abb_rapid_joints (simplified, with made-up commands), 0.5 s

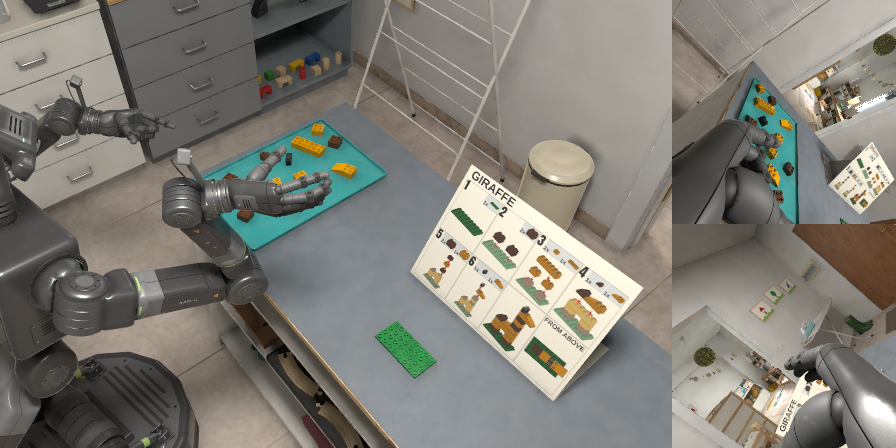R joints 77 19 13 133 -20 -101 77, 450 -445 424, 99 -11 6, -12 -99 11, 96, tips 15 -12 123, 21 106 124, 4 106 125, -13 107 122, -28 104 102. L joints 48 48 -20 132 68 -49 108, 472 76 201, 4 -100 -3, -97 -4 25, 72, tips 15 12 123, 15 -106 124, 6 -44 75, -10 -40 67, -22 -39 60. Torso joints 159. Base. Camera -129 -1011 1174, 51 43 -75, 65 -76 0
T_ROB_R: MoveAbsJ [76.9,19.4,13.0,133.2,-20.1,-101.0,76.7], v10, fine, tool0;
T_ROB_R: g_MoveTo 96.0;
T_ROB_R: Set_thumb [14.9,-12.0,123.1];
T_ROB_R: Set_index [21.1,105.6,124.2];
T_ROB_R: Set_middle [3.9,106.3,125.3];
T_ROB_R: Set_ring [-12.6,106.7,121.6];
T_ROB_R: Set_little [-28.1,104.3,102.2];
T_ROB_L: MoveAbsJ [47.8,47.5,-20.4,131.7,68.4,-49.1,107.5], v10, fine, tool0;
T_ROB_L: g_MoveTo 71.9;
T_ROB_L: Set_thumb [15.1,12.3,123.0];
T_ROB_L: Set_index [15.4,-105.5,123.8];
T_ROB_L: Set_middle [6.0,-43.7,74.6];
T_ROB_L: Set_ring [-9.7,-39.8,66.6];
T_ROB_L: Set_little [-21.7,-39.2,60.1];
Set_torso [159.4];
Set_base [0.0,0.0,0.0];

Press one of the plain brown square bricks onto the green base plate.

T_ROB_R: MoveAbsJ [76.9,19.5,13.1,133.3,-20.0,-101.1,76.6], v10, fine, tool0;
T_ROB_L: MoveAbsJ [71.2,41.0,-44.4,119.8,63.6,-55.0,105.1], v200, fine, tool0;
T_ROB_L: Set_thumb [15.0,11.9,123.1];
T_ROB_L: Set_index [15.4,-105.7,124.1];
T_ROB_L: Set_middle [5.9,-43.4,75.0];
T_ROB_L: Set_ring [-9.8,-39.8,66.4];
T_ROB_L: Set_little [-21.4,-39.5,60.4];
